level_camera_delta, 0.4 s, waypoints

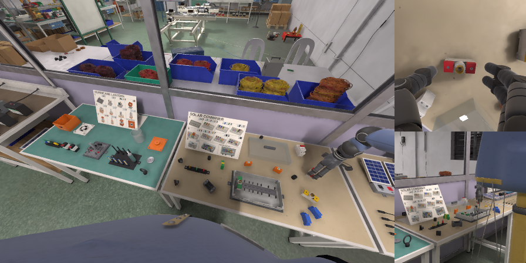R 778 829 363, 0 100 0, -80 0 -60, 95, tips 0 -59 177, 15 59 178, -15 59 178. Base. Camera 905, -1 77 64, 100 1 0

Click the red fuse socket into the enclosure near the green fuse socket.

R501536501500500500482t500507500i500493500m500493500 B500500500
